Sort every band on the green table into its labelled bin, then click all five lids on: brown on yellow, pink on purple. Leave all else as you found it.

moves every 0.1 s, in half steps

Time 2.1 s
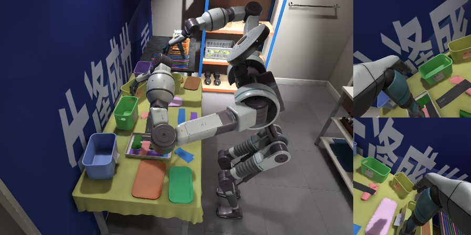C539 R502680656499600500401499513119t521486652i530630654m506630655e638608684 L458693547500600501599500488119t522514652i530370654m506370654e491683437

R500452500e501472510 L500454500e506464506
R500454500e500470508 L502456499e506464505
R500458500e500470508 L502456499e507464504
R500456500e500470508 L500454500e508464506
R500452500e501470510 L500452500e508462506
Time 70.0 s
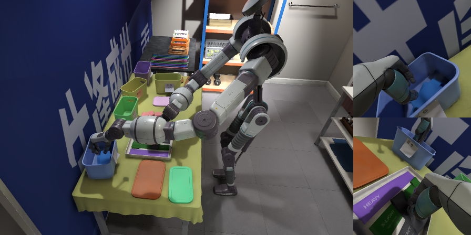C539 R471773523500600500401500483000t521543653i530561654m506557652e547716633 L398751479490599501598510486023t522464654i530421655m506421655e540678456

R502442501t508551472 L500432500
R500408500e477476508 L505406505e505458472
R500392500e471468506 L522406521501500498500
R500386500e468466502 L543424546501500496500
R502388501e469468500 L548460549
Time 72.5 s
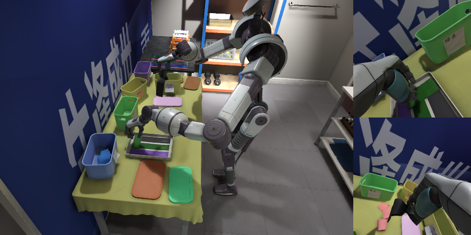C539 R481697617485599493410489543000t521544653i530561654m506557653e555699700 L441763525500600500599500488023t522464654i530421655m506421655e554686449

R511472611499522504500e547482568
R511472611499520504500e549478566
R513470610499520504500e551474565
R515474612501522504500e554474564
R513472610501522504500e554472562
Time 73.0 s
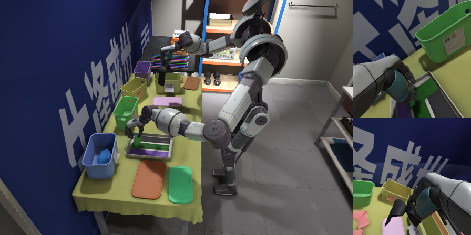C539 R484690646480598496420486559000t521544653i530561654m506557653e569694718 L441763525500600500599500488023t522464654i530421655m506421655e554686449

R513472610499522504500e557470559
R513476610499520504500e561470558
R513476610502520506500e563466558
R513478610502520506500e564462555
R513482610502522506500e567462550
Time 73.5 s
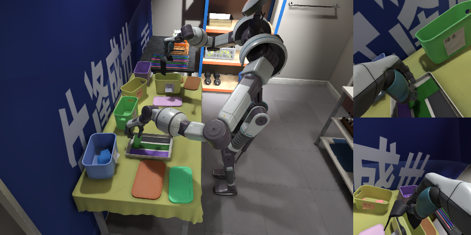C539 R487683674475597499432483572000t521544653i530561654m506557653e585685733 L441763525500600500599500488023t522464654i530421655m506421655e554686449

R512484607501520504500e566462546
R510486591501516504500e555466537
R508492568501512504500e542476526
R505496540501508502500e524486514
Re510492506
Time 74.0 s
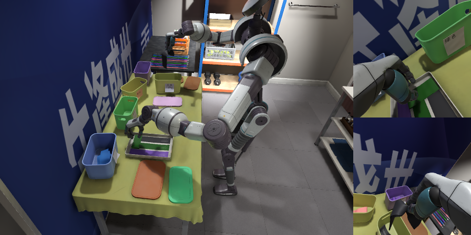C539 R489681692473596502441482579000t521544653i530561654m506557653e598678742 L441763525500600500599500488023t522464654i530421655m506421655e554686449

hold
hold
R500500500501502502500
hold
L500500500
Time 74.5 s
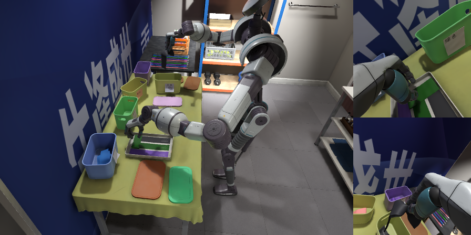C539 R489681692472596502442481579000t521544653i530561654m506557653e599678742 L441763525500600500599500488023t522464654i530421655m506421655e554686449

hold
hold
hold
hold
hold
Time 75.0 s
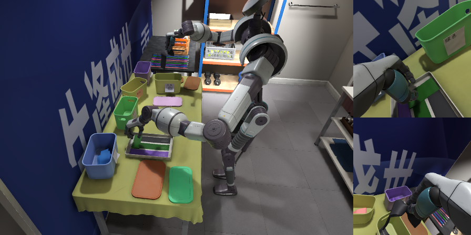C539 R489681692472596502442481579000t520544653i530561654m506557653e599678742 L441763525500600500599500488023t522464654i530421655m506421655e554686449

hold
R500524500499500498500 L501520502
R500552500501500496500 L501540504
R500586500500500494500 L502556506
R498600501498502494500e526524495 L497548505
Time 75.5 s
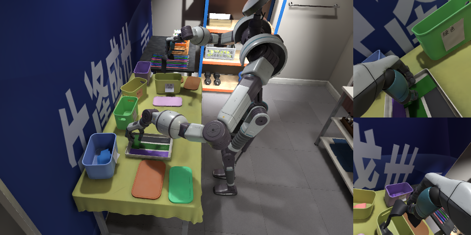C539 R489693692475597502441483579000t520544653i530561654m506557653e601680741 L441771526501600500599499488023t522464654i530421655m506421655e554689451

R500612500498502492500e525524493 L499536502
R502616499500500492500 L501522502t500497500i500502500m500502500
R501618498500500492500 L502520499t500493500i500505500m500503501
R499618498500500492500 L502520499499500498500i500505500m500503501
R496614501498500492500e515530486 Lt500494500i500506500m500503501
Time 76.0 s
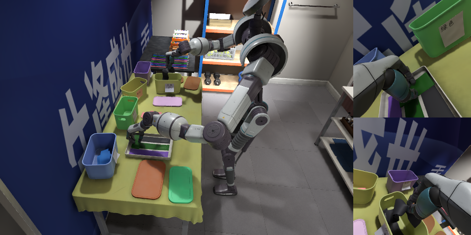C539 R490723692483598502441488580000t520544653i530561654m506557653e607689738 L441775526500600500599500489015t522461654i530424655m506428654e554692453

R498614501498500492500e513528486 Lt500498499i500501499m500504500
R500612500500500492500e510532483 Lm500505500
R499602498500500494500t508550474i497466481e509532481 Lm500505500
R499580498501500496500t506538483i498477488m500495495 Lm500505500
R499558498499500496500t503514495i499503499m499510500 Lt501488497i500504499m500503498
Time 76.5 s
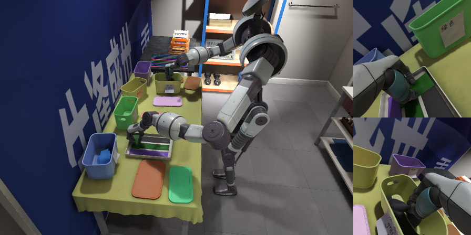C539 R490748692489599501440492579000t520545653i530562655m506558653e609696734 L441775526500600500599500488014t522462654i530424654m506431655e554692453

R498528501t501495500i500515500m500521502 Lt503468489i500517494m500509495
Rt501491501i500518500m500521502 Lt506453477i500527488m501515491
Rt502488501i500516499m501517501 Lt507454475i499528486m501517491
Ri500509499m500507500
R500500500t500498500i500501500m500501500 Li494523489
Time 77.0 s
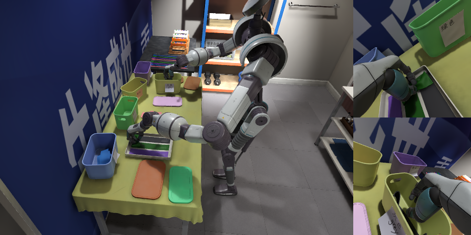C539 R490750692489599501440493580027t522535653i530582654m506582654e610697733 L441775526500600500599500488000t524450651i532431652m505435652e554692453

Rm500497500 Lt505457476i496525488m502515493
Ri500497501 Li498527487
Rt500501500 Lt507457475i501528486m503515493
Lt507456475i500529486m504515493
R500482500 L499486498
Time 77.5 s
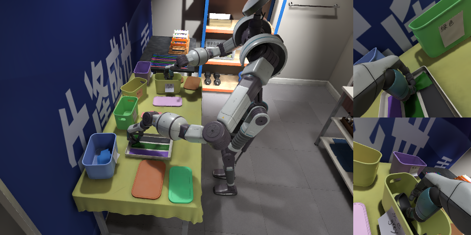C539 R490750692489599501440493580023t521536653i530579655m506579654e610697733 L441775526500600500599500488000t522450651i529431653m504437653e554692453

R500458500 L499462498m504515492
R498426501 L499430498t507454474i499529485m503516491
R498404501e482466517 L500406500i499530485
R500390500499494498500e480456524 L502392499
R499390498499488498500e482454526 L500388500m503517491
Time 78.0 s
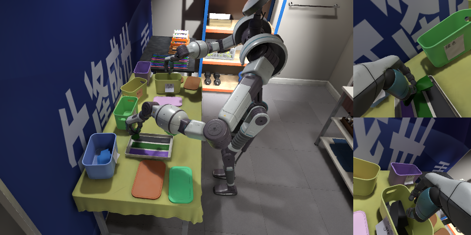C539 R490728692489599500438493578022t521536653i530579655m506579654e607691737 L441754526499600500599501489000t522450652i530431654m504438653e554685448

R489416474499482498500e471478508 L502392499t507453473i498531484
R474442443499478498500e451502486 L501386502
R464470419501472496500e441518472 L499388504
R460486411501466496500e442520470 L496390507t507452472m503516491
R458494406499464498500e443522465 L493388512501502502500
